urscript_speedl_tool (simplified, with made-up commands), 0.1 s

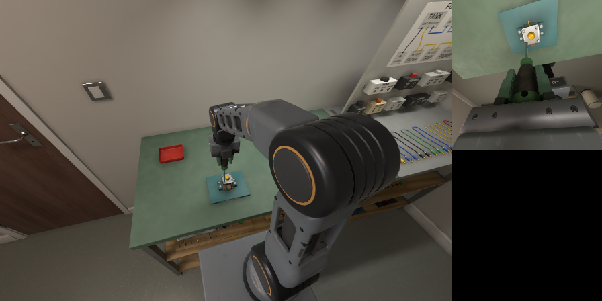R -6 482 407, 0 100 0, 98 0 21, 31. Base. Head -15 47. Camera 715, 0 73 68, 100 0 0

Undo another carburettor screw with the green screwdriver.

speedl(in_tool([0.002, 0.005, 0.000, -0.01, 0.01, -2.25]), a=5)
rq_move(192)
set_base([0.000, 0.000, 0.00])
set_head([0.00, 0.00])
